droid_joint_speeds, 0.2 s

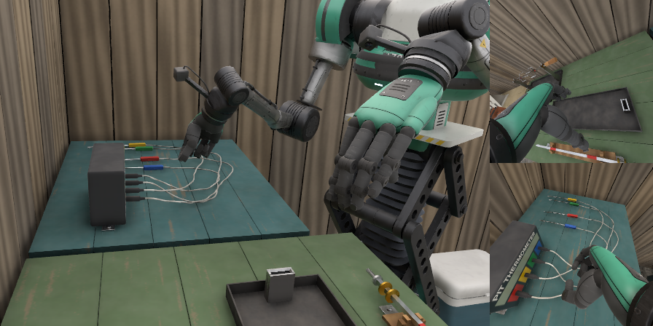R joints 23 2 -13 96 -30 -116 131, 500 -256 104, 48 -6 -87, -51 -83 -23, 12, tips 18 28 106, 17 67 108, 6 43 74, -10 40 66, -22 39 59. L joints 39 34 -18 104 32 -93 22, 549 249 239, 0 0 -100, -100 0 0, 96, tips 15 12 123, 21 -106 124, 4 -106 125, -13 -107 122, -28 -104 102. Torso joints 359. Base. Camera 985 509 422, -63 -71 -33, -76 65 7

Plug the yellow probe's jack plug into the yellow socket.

done
